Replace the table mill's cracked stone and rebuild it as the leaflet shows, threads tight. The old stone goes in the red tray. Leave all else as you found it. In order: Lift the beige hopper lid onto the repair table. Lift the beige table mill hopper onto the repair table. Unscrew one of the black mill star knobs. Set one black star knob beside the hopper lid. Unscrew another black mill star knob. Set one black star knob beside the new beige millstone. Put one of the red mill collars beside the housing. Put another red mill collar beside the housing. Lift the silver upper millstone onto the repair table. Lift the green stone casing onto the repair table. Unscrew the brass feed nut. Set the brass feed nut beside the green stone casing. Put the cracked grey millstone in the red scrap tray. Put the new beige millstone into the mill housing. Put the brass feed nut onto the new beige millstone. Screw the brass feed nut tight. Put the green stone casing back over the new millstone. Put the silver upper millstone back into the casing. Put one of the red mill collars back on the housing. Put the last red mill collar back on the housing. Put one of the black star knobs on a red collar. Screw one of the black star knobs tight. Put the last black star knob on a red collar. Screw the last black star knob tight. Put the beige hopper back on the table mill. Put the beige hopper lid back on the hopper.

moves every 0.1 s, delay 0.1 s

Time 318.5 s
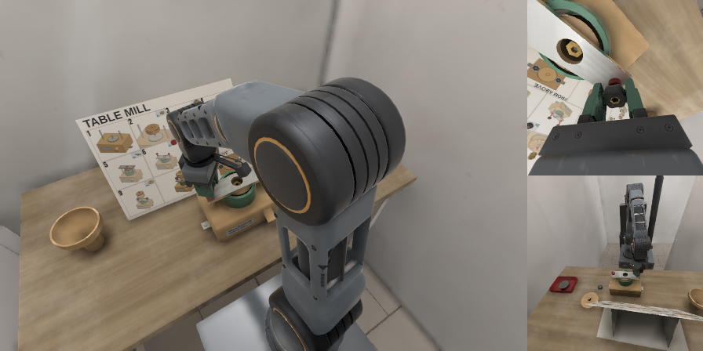C549 R466625349500600500482500402032e512535292

hold
R500500500500500500500
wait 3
R500500500500500500514
hold
hold
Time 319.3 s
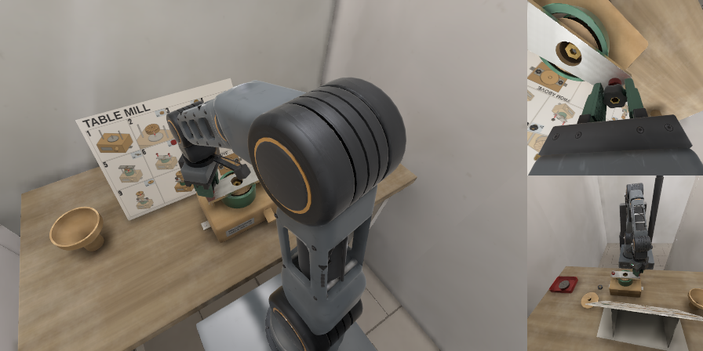C549 R466625349500600500482500402038e512535291

hold
hold
hold
R500500501500491500500
R500501501500468499500
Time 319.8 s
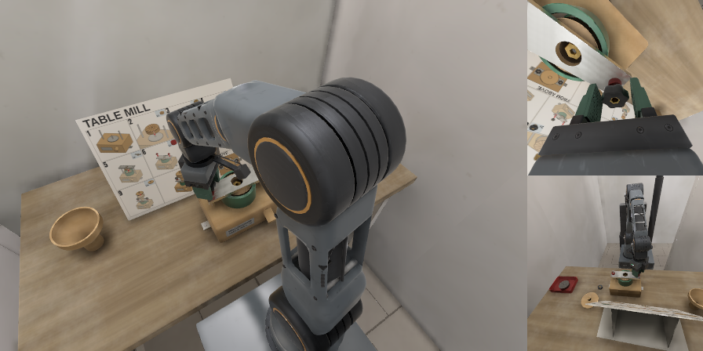C549 R466625349500600500484500401046e512535291

R500501501501450499500
R500500500500444500500
R501500500500443500500
R501500500500443500500
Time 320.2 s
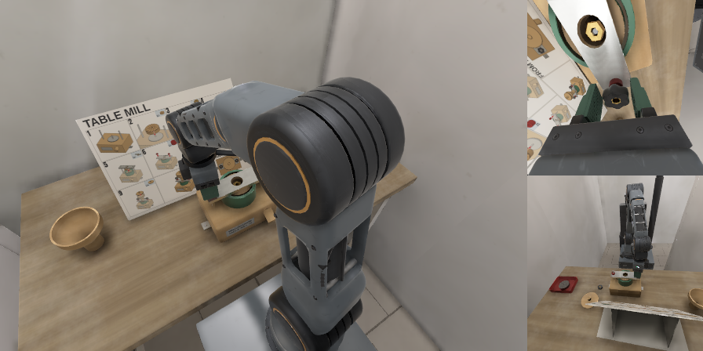C549 R466625350500600500554500416046e512535291

R500500500500443500500
R500500500500443500500
R500500500500442499500
R500500500500442499500
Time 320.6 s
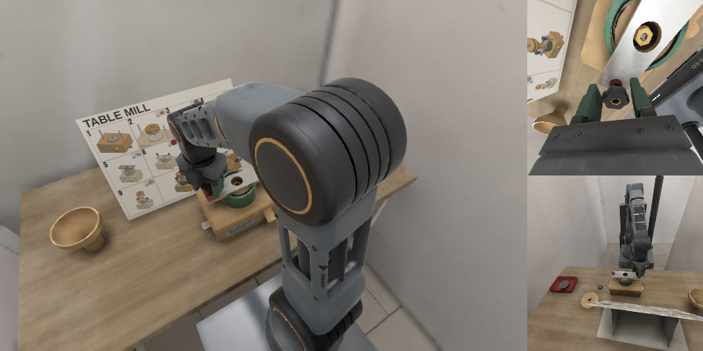C549 R466625350500600501600500498046e512535291

R500500500500443500500
R500500500500443500500
R500500500500443500500
R500500500500443500500
